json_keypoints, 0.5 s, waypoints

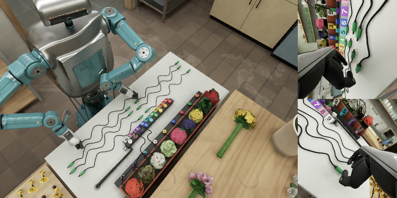R 350 -327 884, 1 -5 -100, 100 3 1, 12, tips 18 28 106, 17 66 108, 6 44 74. L 344 130 888, -1 67 -74, -100 -1 0, 12, tips 17 -28 106, 17 -66 107, 6 -44 74. Base. Camera 809 -325 1945, -30 40 -87, 74 67 5
{"right": {"points": [348.7, -321.6, 1003.7, 333.8, -327.8, 883.7, 365.4, -326.8, 883.9], "thumb": [17.6, 28.1, 106.5], "index": [17.4, 65.9, 107.9], "middle": [6.3, 43.6, 74.1]}, "left": {"points": [345.3, 50.0, 976.9, 328.5, 130.3, 887.8, 360.4, 130.6, 887.8], "thumb": [17.3, -28.0, 106.5], "index": [17.4, -66.1, 107.5], "middle": [6.1, -43.8, 74.0]}, "base": [0.0, 0.0, 0.000]}

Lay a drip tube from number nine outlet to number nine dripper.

{"right": {"points": [347.6, -309.8, 967.2, 331.5, -316.5, 847.4, 363.5, -316.0, 847.4], "thumb": [17.4, 28.0, 106.1], "index": [17.4, 66.0, 108.0], "middle": [6.3, 43.7, 73.5]}, "left": {"points": [341.0, 51.9, 937.8, 323.4, 132.1, 848.8, 355.3, 132.7, 848.8], "thumb": [17.5, -27.5, 106.2], "index": [17.2, -66.2, 107.3], "middle": [6.1, -44.0, 74.5]}}
